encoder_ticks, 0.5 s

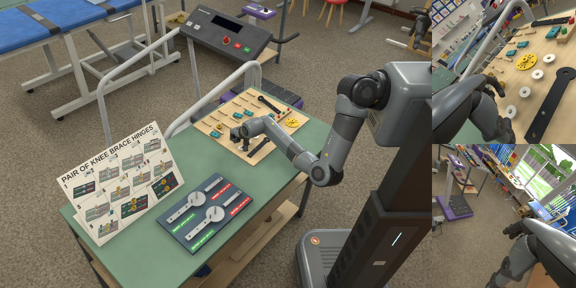R joints 86 79 -53 120 -102 99 -102, 472 -154 476, 0 -1 -100, 94 -34 0, 96, tips 17 -13 122, 29 106 123, 6 107 125, -18 107 121. L joints -29 13 27 110 27 -53 -4, 306 553 38, 0 1 -100, -90 -43 0, 27, tips 17 -16 108, 27 -76 109, 6 -44 75, -13 -40 66. Torso joints 769. Base. Camera -823 680 1142, 72 -1 -70, -1 -100 0
3028,2946,1448,3416,883,3177,882,96,17,-13,122,29,106,123,6,107,125,-18,107,121,1712,2193,2360,3303,2350,1445,2007,27,17,-16,108,27,-76,109,6,-44,75,-13,-40,66,769,0,0,2048

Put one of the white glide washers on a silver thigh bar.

3028,2945,1448,3415,883,3177,883,96,17,-13,122,29,106,124,6,107,125,-18,107,121,1715,2191,2358,3280,2357,1468,1997,22,17,-20,108,26,-72,109,6,-44,74,-13,-41,66,769,0,0,2048
